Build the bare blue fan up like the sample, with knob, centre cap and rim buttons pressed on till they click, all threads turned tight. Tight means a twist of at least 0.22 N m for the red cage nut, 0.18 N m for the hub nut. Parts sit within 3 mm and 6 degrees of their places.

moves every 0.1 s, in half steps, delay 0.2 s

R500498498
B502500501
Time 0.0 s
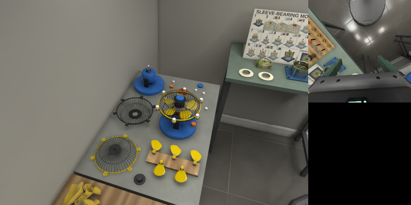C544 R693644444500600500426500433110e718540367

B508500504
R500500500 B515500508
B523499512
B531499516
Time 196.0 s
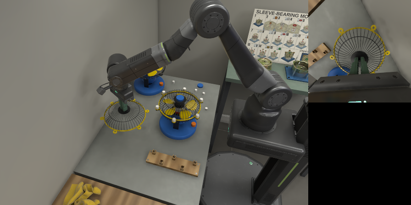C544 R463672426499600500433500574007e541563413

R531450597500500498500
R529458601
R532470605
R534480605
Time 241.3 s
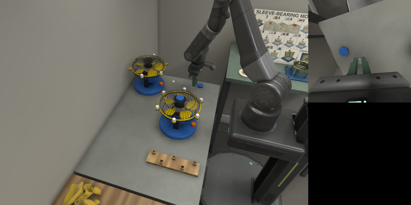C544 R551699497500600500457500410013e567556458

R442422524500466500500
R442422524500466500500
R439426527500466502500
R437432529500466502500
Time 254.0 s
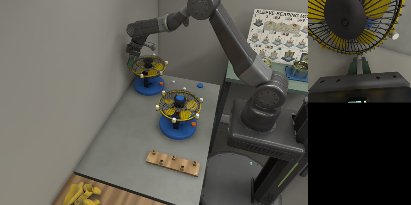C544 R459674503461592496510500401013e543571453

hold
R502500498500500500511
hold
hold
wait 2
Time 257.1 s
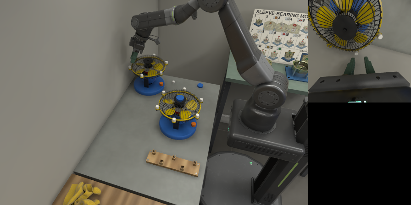C544 R468662501461592497507500400028e551563449

R611492524500510500500
R611498524500510500500
R611504522500508498500
R609510522500510498500
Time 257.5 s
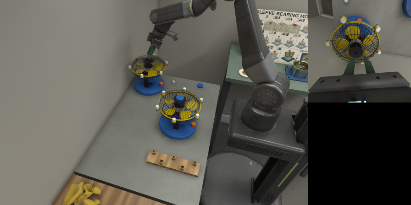C544 R494659507460592501498500400028e568552449

R603528521500510500500
R593550518500512500500
R574574516500512498500
R553592510500510498500
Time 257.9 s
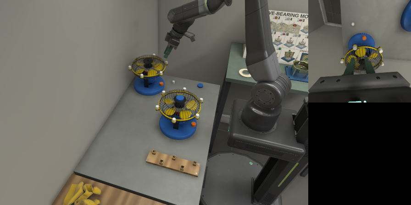C544 R516665511460592503491500400028e577549451

R539604508500510498500
R533606506502510500500
R527604505502510500500
R523596504500508500500
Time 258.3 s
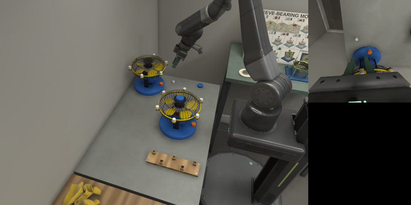C544 R525686514461592506483500401028e572556461

R512574503500506500500
R502548502
R498522500
hold
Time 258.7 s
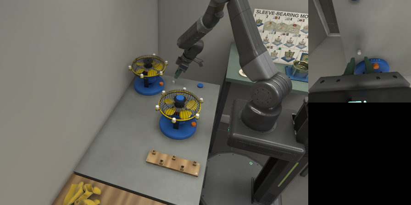C544 R528703515462592508479500402028e566565471

hold
hold
R500498498
hold
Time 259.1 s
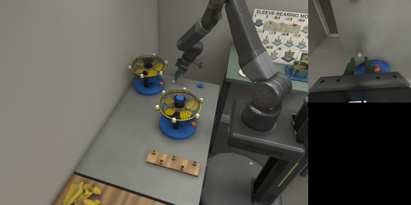C544 R527704515462592508479500402028e565565471

R498498498
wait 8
R504498498
hold
hold
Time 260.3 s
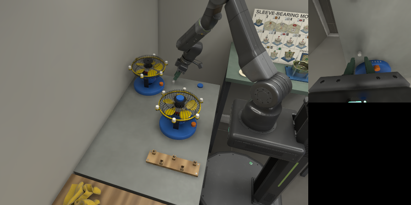C544 R527704515462592508479500402028e565565471

hold
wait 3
R490520499
R482540502
R480542502
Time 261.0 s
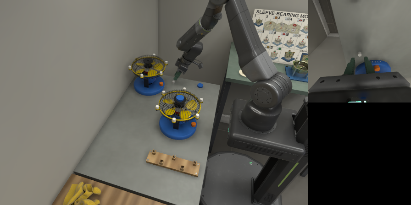C544 R526705515462592508479500402028e564567472

R486530502
R494516499
hold
hold
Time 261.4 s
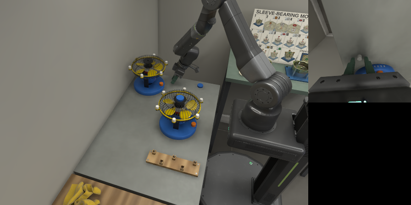C544 R523713516462592508479500402028e560572476

hold
R502498498500500500472
hold
hold
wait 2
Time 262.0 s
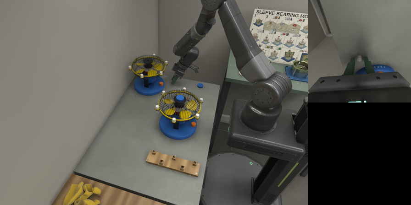C544 R523713516462592508479500402014e560572476

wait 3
R510470497
R519438494
R531414491
R535404490
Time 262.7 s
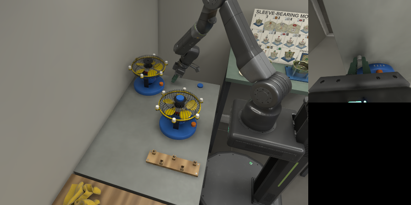C544 R525706515462592508479500402013e563568473

R527398493500502500500
R510396497500506500500
R480398504500510498500
R455404509500512498500
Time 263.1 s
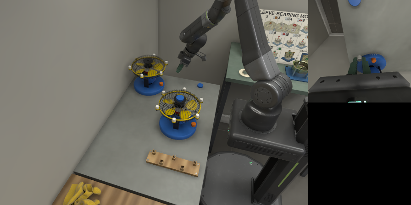C544 R530685514462592509477500403013e574554461

R437414513500514500500
R427424516500516502500
R416438519500520502500
R406454520502522500500
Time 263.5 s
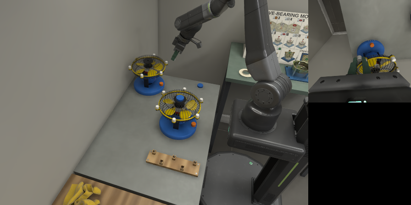C544 R518667517463592512467500406013e576549452

R400474521502524500500
R396488521500524502500
R396496523500524502500
R398500523500524502500
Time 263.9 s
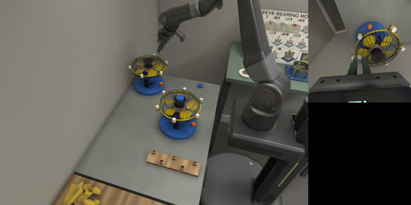C544 R497661522466592519452500412013e566554452

R400502523500524502500
R404502523500522502500
R423512516502518502500
R451526509502512502500
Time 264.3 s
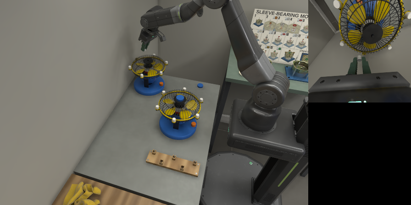C544 R478661527470592523439500421013e555562454

R478534502
R494534501500502500500
R502522500
hold
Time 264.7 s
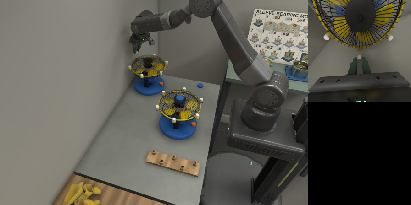C544 R468668529471592526433500426013e545571457

hold
R502498498
hold
hold
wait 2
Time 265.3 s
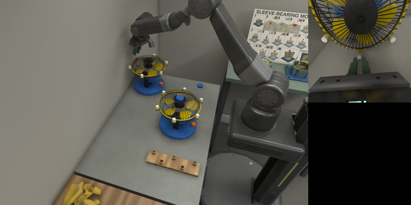C544 R468669529471592526433500426013e545572457

R502512498
R502524498500500502500
R502526498
R502516500
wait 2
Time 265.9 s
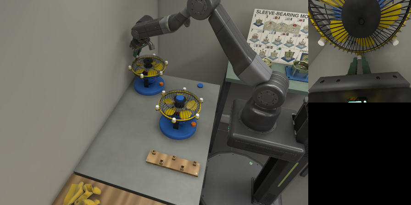C544 R468673529471592526433500426013e544573458

hold
R502498498500500500511
hold
hold
hold
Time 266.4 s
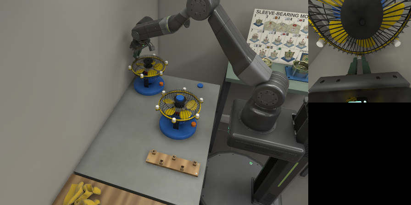C544 R468674529470592526433500426013e543574458

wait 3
R502498498
hold
hold
R502484498
R502472500
R509476513
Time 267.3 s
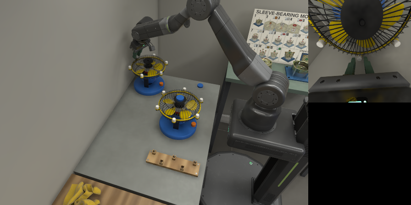C544 R468674529471592526433500426024e543574458

R517492524
R514508519
R505514506
hold
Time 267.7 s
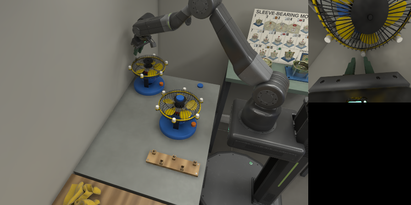C544 R470671533470592526433499426024e545573460

R502502498
hold
hold
hold
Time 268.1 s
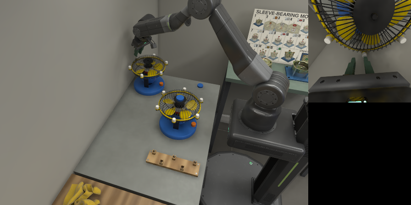C544 R470673533470592526433500426024e545573460

R500508498
R500514500
R500522500
R500526500
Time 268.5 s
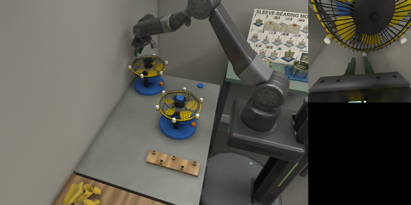C544 R470673533470592526433499426024e545574460

R498526500
hold
hold
R498496500500500496530
R502470500
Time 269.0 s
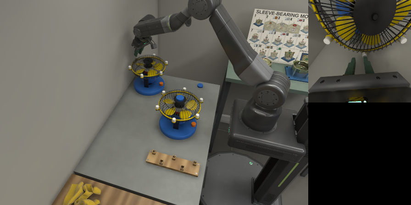C544 R470673533469591526433499426024e544574460

R516446496500500498500
R539440488498500498500
R568450478495500494500
R591464472493500493500
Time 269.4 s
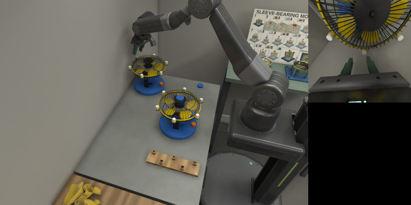C544 R471668533471592525433499426052e546572459

R603474469493500491500
R609482468493500491500
R609494468493500491500
R611504468493500491500
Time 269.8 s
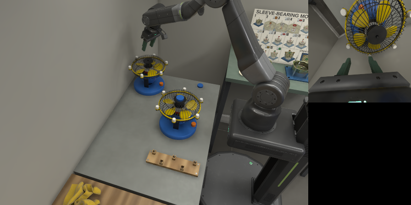C544 R491659527476595521433500426054e561557454

R609516468491500491500
R605528468491500489500
R601542469491500489500
R595554471493502491500
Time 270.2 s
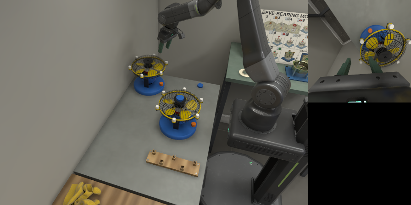C544 R514661521482597515433499426054e572551451

R591564472493500491500
R588570474493500491500
R584572475491500491500
R584572475491500491500
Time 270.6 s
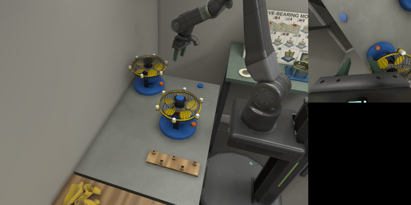C544 R532672515488599511433500426054e575550452

R584570475493500491500
R584570473493500491500
R582570475493500491500
R574566478495500492500
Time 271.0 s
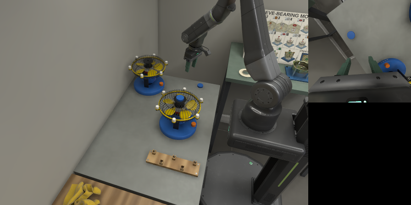C544 R550687510494600505433499426054e575553459

R549554485497500494500
R525540489498500496500
R508522495
R502508498
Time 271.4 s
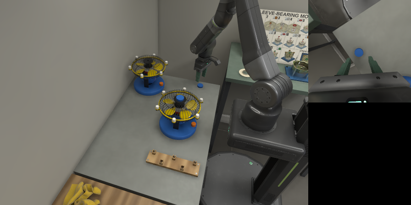C544 R565702506500600500433500426054e572560469

hold
hold
hold
hold
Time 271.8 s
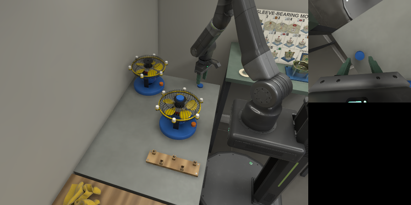C544 R565704506500600500433500426054e572561470

hold
R500522498
R500544498
R500546498
R500532500
R502516498
R502506498
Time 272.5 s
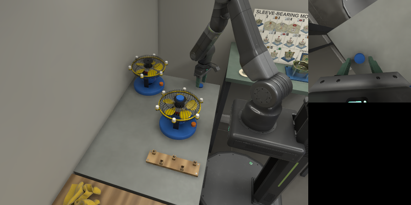C544 R565712506500600500433500426054e568567475

hold
hold
R500498498500500500460
R500498498500500500460
